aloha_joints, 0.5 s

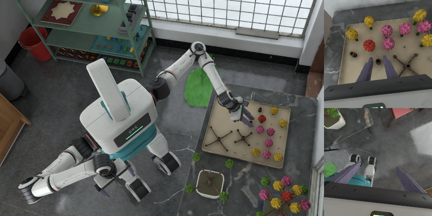R joints 147 50 -106 118 -45 98 -113, 300 -199 329, 0 0 -100, 0 -100 0, 128. L joints 105 104 -123 119 -135 58 -113, 397 564 38, 46 34 -82, 59 -81 0, 36. Torso joints 247. Base. Camera 865 -186 1671, -47 23 -85, 63 76 -14
[1.836, 1.822, -2.141, 2.083, -2.362, 1.019, -1.971, 0.28, 2.572, 0.866, -1.859, 2.068, -0.785, 1.716, -1.976, 1.00, 0.247, 0.000, 0.000, 0.000]

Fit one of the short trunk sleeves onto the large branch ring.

[1.823, 1.803, -2.159, 2.071, -2.374, 1.002, -1.950, 0.00, 2.572, 0.866, -1.859, 2.067, -0.785, 1.716, -1.976, 1.00, 0.247, 0.000, 0.000, 0.000]
